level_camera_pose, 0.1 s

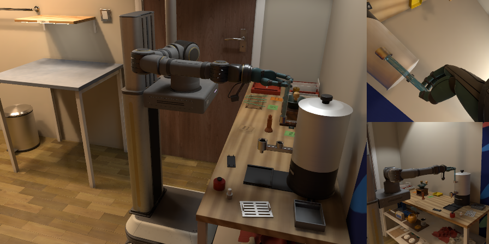R 317 309 943, 62 3 -79, 79 -2 62, 9, tips 12 28 104, 20 49 105, 5 50 105. Base. Camera 661, 0 42 91, 100 1 0
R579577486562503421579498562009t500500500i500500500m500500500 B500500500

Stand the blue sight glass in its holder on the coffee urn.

R579581486562503421579498562000t503515495i499492497m500495498
